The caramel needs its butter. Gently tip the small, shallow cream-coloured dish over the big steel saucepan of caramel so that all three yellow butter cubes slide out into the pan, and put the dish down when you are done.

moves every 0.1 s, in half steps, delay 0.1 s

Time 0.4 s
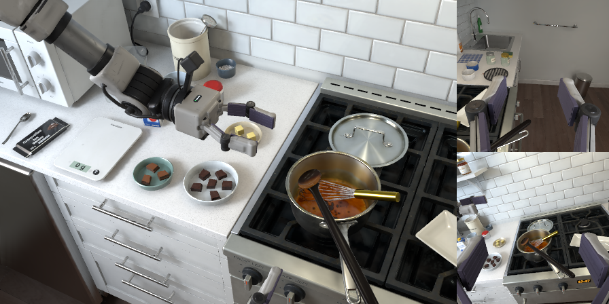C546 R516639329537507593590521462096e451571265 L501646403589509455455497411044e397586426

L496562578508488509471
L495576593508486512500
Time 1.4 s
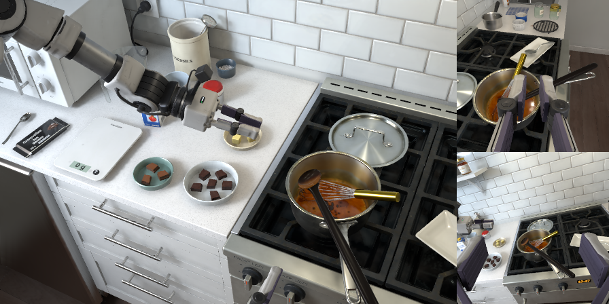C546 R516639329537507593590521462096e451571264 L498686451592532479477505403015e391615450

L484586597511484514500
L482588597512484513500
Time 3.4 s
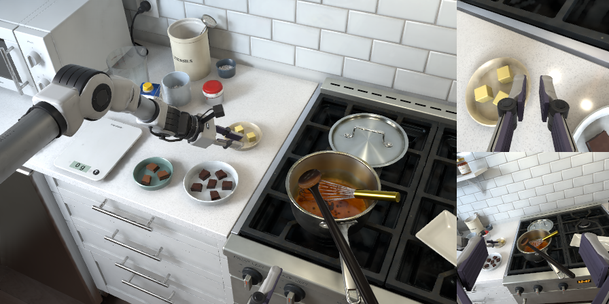C546 R516639329537507593590521462096e451571264 L487750506577559523508527404015e417658450

L497494494
hold
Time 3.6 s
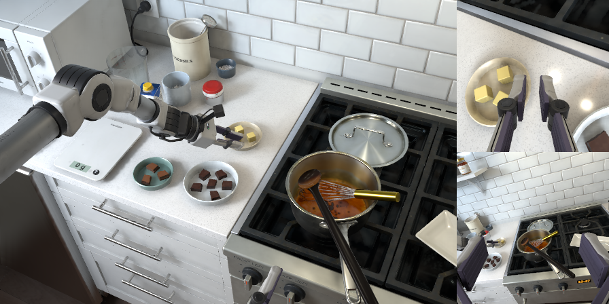C546 R516639329537507593590521462096e451571264 L487750506577559523508527404015e417658450

L497494494
hold
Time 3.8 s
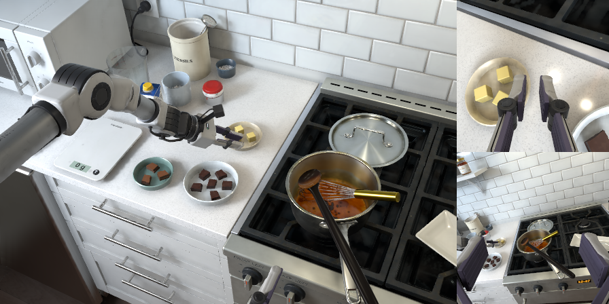C546 R516639329537507593590521462096e451571264 L487750506577559523508527404015e417657450

hold
L506504503
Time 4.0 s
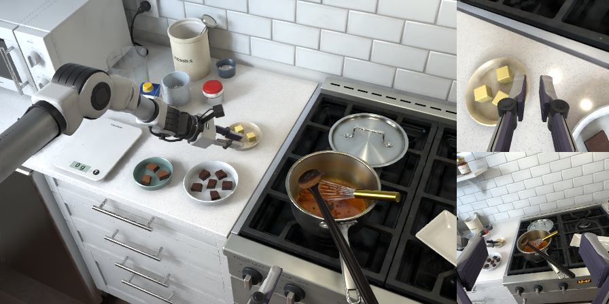C546 R516639329537507593590521462096e451571264 L487750506577559523508527404015e417657450

L510514510
L515526513
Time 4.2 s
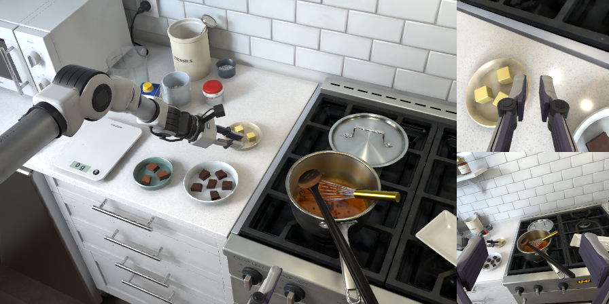C546 R516639329537507593590521462096e451571264 L488750507577559523508527404015e417658450

L517532515
L515530510
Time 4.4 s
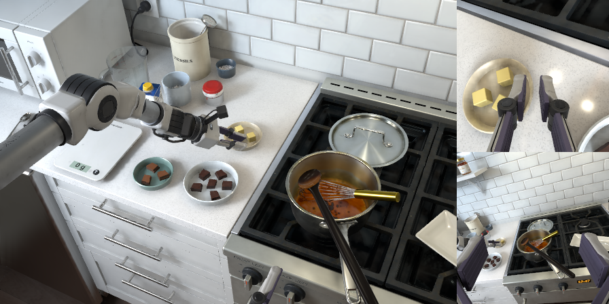C546 R516639329537507593590521462096e451571264 L489753509577560522508526404015e419663449

L511524506
L507514502
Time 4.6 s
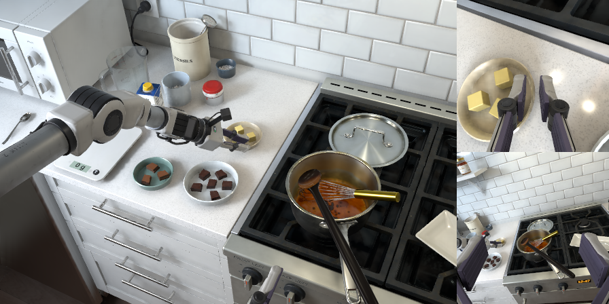C546 R516639329537507593590521462096e451571264 L491757510577560522507526404015e421669447

L503508497
L500502497
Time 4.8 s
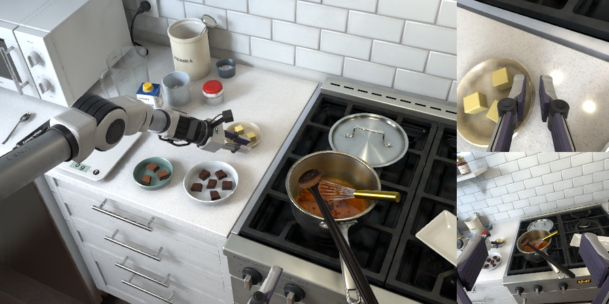C546 R516639329537507593590521462096e451571264 L492758510577560522507526404015e421674446

hold
hold
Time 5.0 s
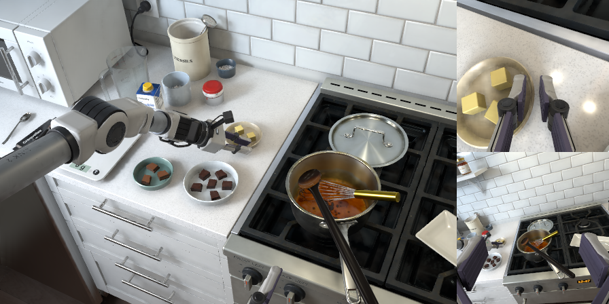C546 R516639329537507593590521462096e451571264 L492759510577560523508526404015e421675445

hold
hold
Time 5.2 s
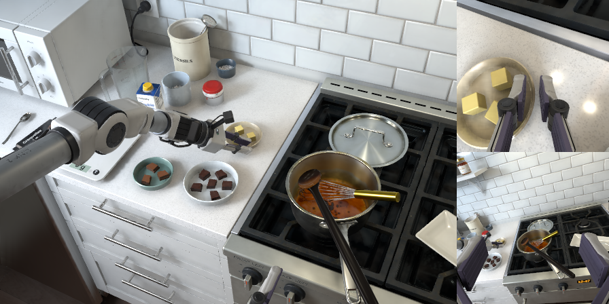C546 R516639329537507593590521462096e451571264 L492759510577559523508526404015e421675445

hold
L496494496
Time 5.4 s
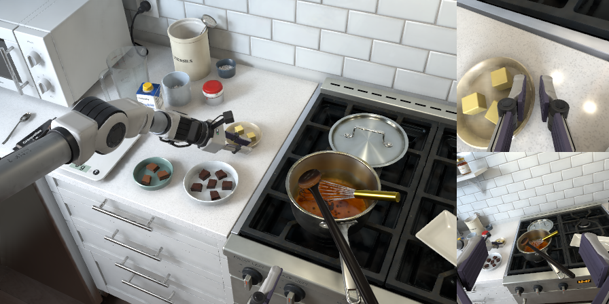C546 R516639329537507593590521462096e451571264 L492759510577559523508526404015e421675445

hold
hold
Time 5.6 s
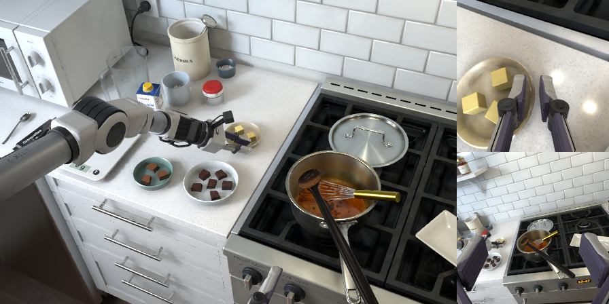C546 R516639329537507593590521462096e451571264 L492759510577559523508527404015e421675445

L496496496
hold
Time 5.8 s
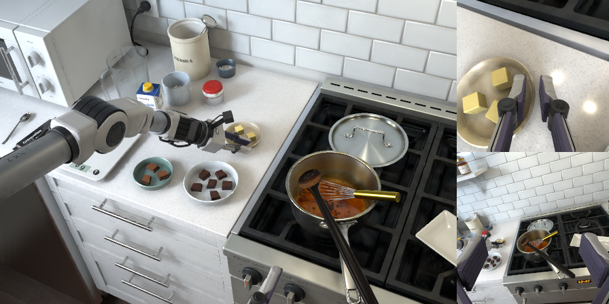C546 R516639329537507593590521462096e451571264 L492759510577559523508527404015e421675445

hold
L499496496501500499485
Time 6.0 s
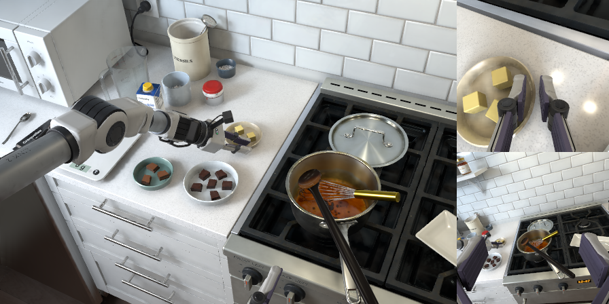C546 R516639329537507593590521462096e451571264 L492759510577559523508527404015e421675445

hold
L497496494500500500500
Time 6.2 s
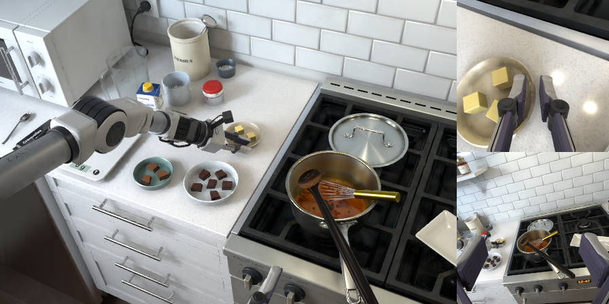C546 R516639329537507593590521462096e451571264 L492759511577559523508527404015e421675445

hold
hold
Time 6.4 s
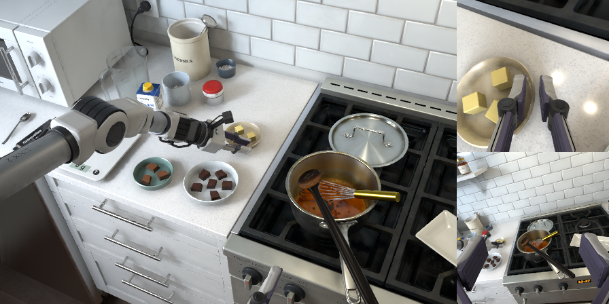C546 R516639329537507593590521462096e451571264 L492759510577559523508527404015e421675445

L497496497
hold
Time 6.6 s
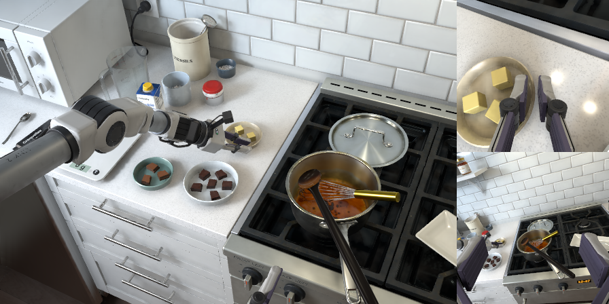C546 R516639329537507593590521462096e451571264 L492759510577559523508527404005e421675445

hold
hold
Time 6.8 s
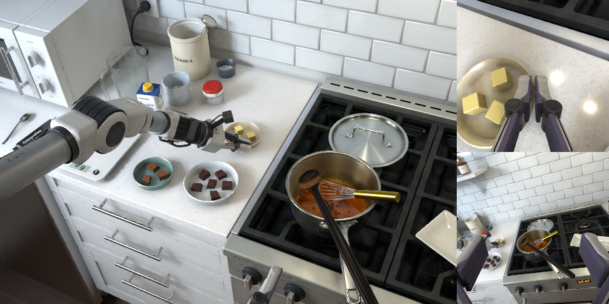C546 R516639329537507593590521462096e451571264 L492759511577559523508527404004e421675445

hold
L497490494
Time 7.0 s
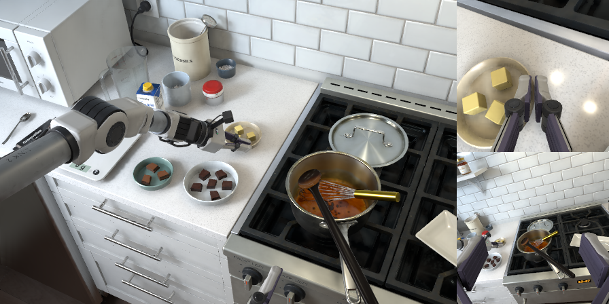C546 R516639329537507593590521462096e451571264 L492759511577559523508527404003e421675445

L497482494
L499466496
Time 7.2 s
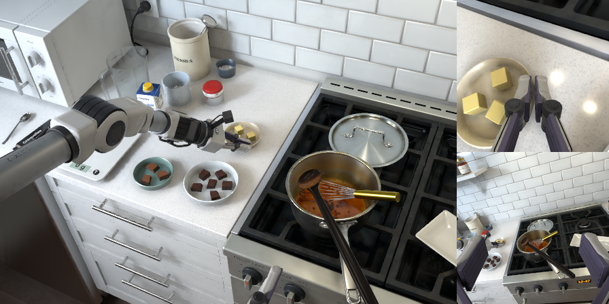C546 R516639329537507593590521462096e451571264 L492758510577559523508526404003e421674445

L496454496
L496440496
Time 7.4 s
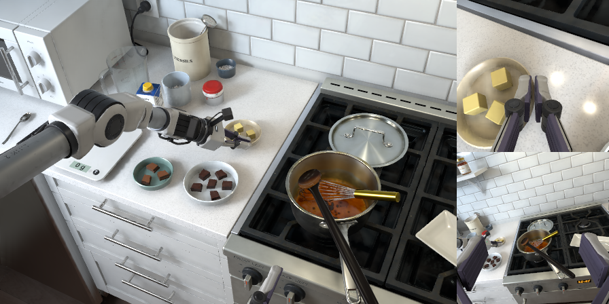C546 R516639329537507593590521462096e451571264 L492755511577559523508527404004e421671446

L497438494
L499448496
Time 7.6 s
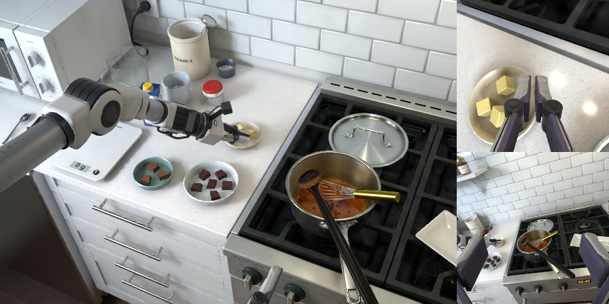C546 R516639329537507593590521462096e451571264 L492750511577559523508527404000e420665448

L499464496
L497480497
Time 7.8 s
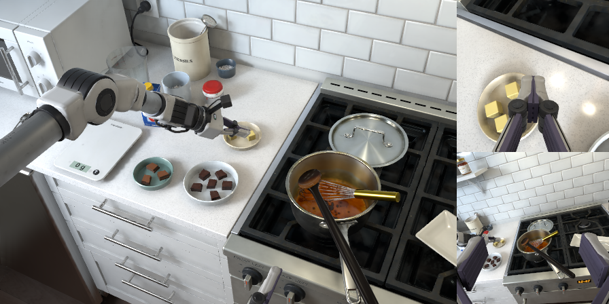C546 R516639329537507593590521462096e451571264 L492745510577559523508527404000e419659449

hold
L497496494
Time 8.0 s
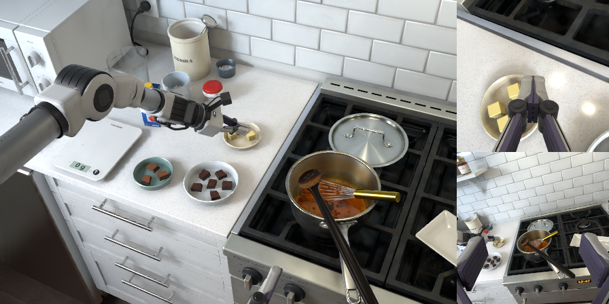C546 R516639329537507593590521462096e451571264 L492744511577559523508527404000e418657449

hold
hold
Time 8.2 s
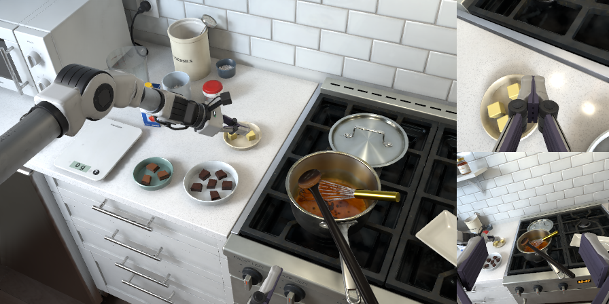C546 R516639329537507593590521462096e451571264 L492744510577559523508527404000e418657449

L493498493500500500515
L486502488
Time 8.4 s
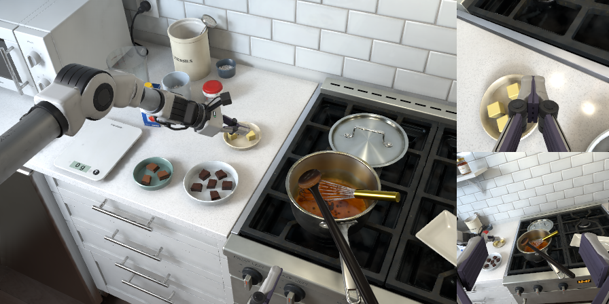C546 R516639329537507593590521462096e451571264 L492744510577559523508527404000e418657449

L478512482
L474522481
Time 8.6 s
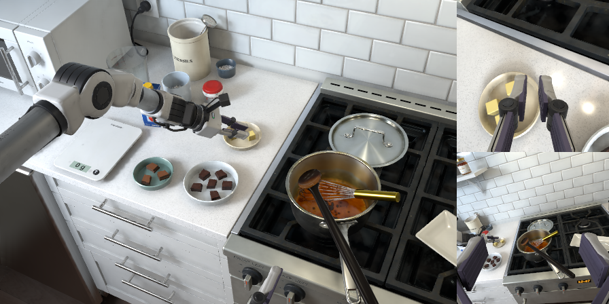C546 R516639329537507593590521462096e451571264 L490744509577559523508527404015e418656450

L485534487
L500544497
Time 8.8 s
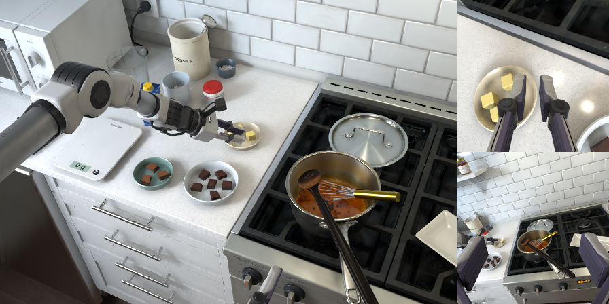C546 R516639329537507593590521462096e451571264 L488747508577559523508527404015e417656450

L513544505
L514538506
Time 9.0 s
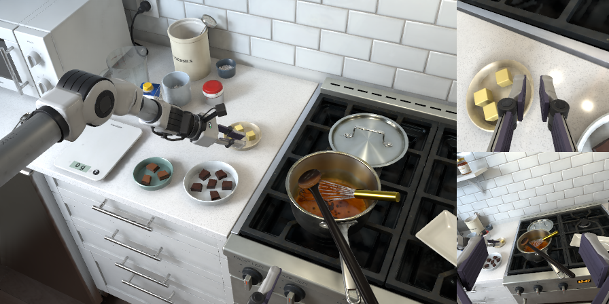C546 R516639329537507593590521462096e451571264 L489752508577559523508526404015e418661449

L514528506
L511520503
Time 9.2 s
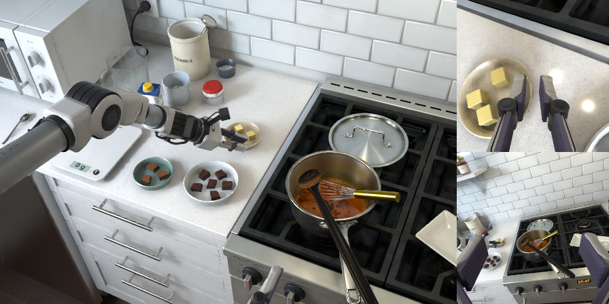C546 R516639329537507593590521462096e451571264 L490756509577560522508526404015e420667447

L506512500
L503506497
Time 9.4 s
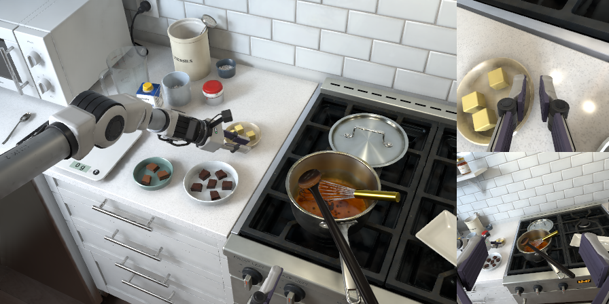C546 R516639329537507593590521462096e451571264 L492758510577560522508526404015e421672446

hold
hold
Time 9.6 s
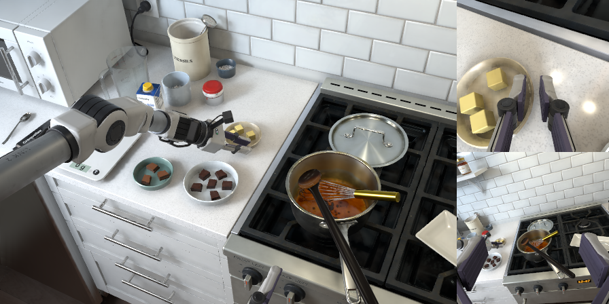C546 R516639329537507593590521462096e451571264 L492759510577559522508526404015e421674445

L497496497
hold
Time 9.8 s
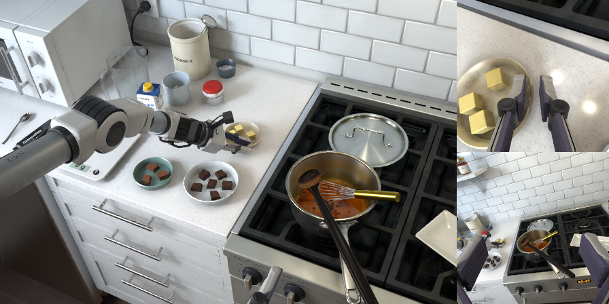C546 R516639329537507593590521462096e451571264 L492759510577559523508526404015e421675445

hold
L497496497501500499485
